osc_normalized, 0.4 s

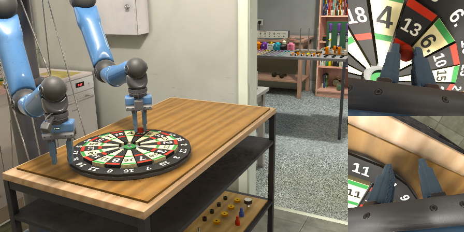R 488 -393 73, 1 0 -100, -81 -58 0, 40. L 539 -50 76, -1 0 -100, 80 60 0, 22. Base. Camera 1438 -1265 569, -50 81 -29, 86 51 -5

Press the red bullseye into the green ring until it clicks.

[0.000, 0.000, 0.000, 0.000, 0.000, 0.000, 0.16, 0.095, -0.440, -0.001, 0.010, -0.001, 0.084, 1.00, 0.000, 0.000, 0.000]
